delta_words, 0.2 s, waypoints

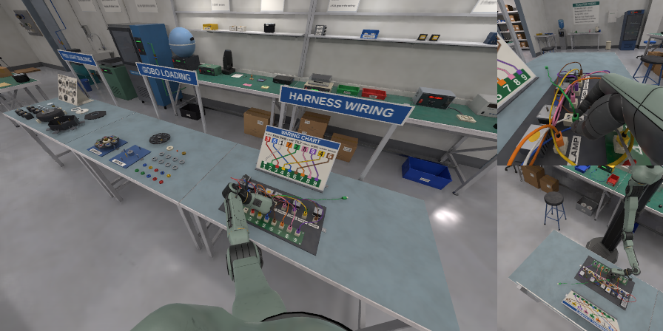R 120 809 583, 42 78 47, 81 -8 -58, 3, tips 18 39 149, 22 69 151, 8 54 76, -14 52 68. Base. Head 46 42. Camera 1660, 0 67 74, 100 0 0

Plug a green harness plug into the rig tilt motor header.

R left 2 down 7 near 1 tipaway 0 close 3t503517495i503484495m500499500r500500500 B499500500 E499500
